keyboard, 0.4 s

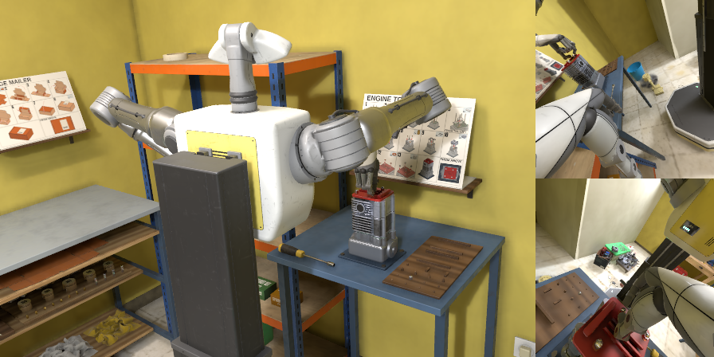R 291 575 1531, 10 99 -4, -42 0 -91, 5, tips 17 35 122, 18 67 124, 7 47 80, -11 44 71. L -192 701 1605, 0 100 0, -93 0 36, 74, tips 9 10 133, 16 -112 134, 6 -47 81, -11 -43 72. Base. Camera 817, -2 31 95, 100 8 0

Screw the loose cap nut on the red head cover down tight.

R> a1 s1 k5 q45 j2 x1
